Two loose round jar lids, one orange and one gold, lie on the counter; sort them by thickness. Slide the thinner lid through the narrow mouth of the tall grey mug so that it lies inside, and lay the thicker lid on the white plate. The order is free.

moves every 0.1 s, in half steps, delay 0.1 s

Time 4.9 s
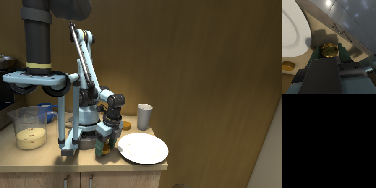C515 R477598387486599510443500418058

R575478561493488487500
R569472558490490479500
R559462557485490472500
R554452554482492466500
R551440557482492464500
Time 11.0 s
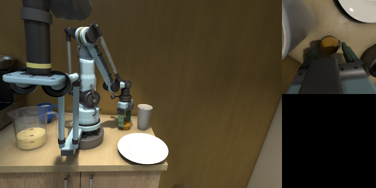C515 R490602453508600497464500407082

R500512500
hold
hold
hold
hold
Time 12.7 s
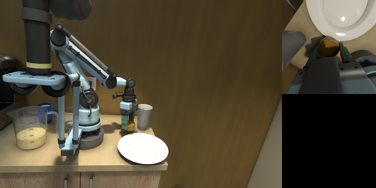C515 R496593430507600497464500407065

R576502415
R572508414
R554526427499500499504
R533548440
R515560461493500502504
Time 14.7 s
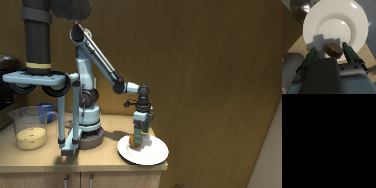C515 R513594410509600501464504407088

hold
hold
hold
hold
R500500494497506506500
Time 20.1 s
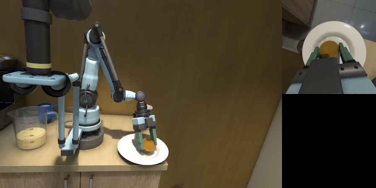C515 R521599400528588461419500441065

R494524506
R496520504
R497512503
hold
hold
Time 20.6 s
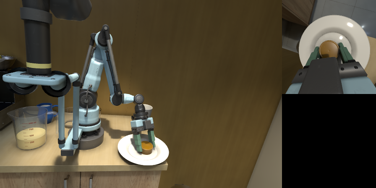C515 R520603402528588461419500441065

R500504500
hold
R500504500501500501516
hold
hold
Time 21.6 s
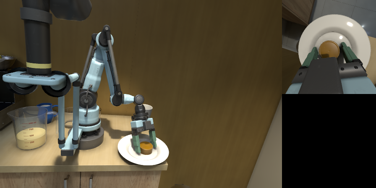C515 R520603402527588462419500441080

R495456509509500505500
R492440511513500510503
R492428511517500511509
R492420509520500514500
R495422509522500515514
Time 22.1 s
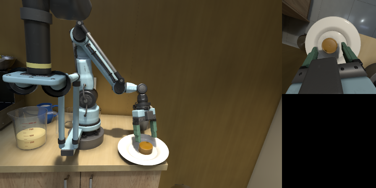C515 R518590404521593471419500441082

R495430509519500515500
R497448506514500511500
R497472503509500505500
hold
hold
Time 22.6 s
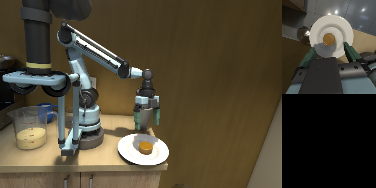C515 R517577405512598483419500441094

hold
hold
hold
hold
hold
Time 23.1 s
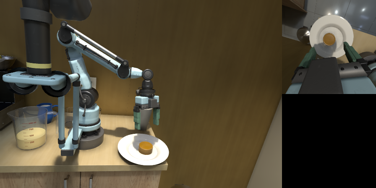C515 R517577405512598483419500441094

hold
hold
hold
hold
hold
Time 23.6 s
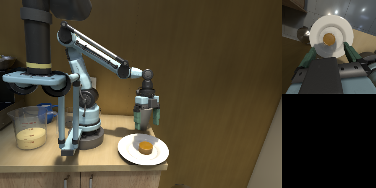C515 R517577405512598483419500441094

done
